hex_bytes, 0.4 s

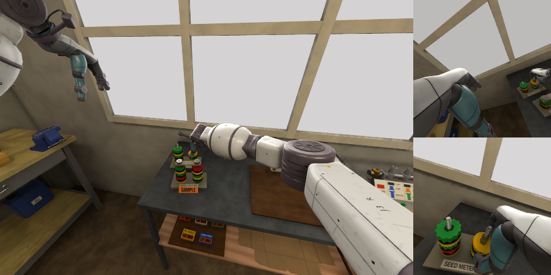R -88 572 755, -29 96 5, 22 2 98, 39, tips 22 18 145, 22 99 146, 9 56 87. L -399 132 541, 0 100 0, 7 0 -100, 119, tips 22 14 152, 30 -130 154, 6 -130 154. Base. Camera 662, 0 52 86, 100 0 0

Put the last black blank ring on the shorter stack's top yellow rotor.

8137FF7C2800800800AB48008008008008008007F37FE82B800800800800800800000800800800800800800800800800800800800
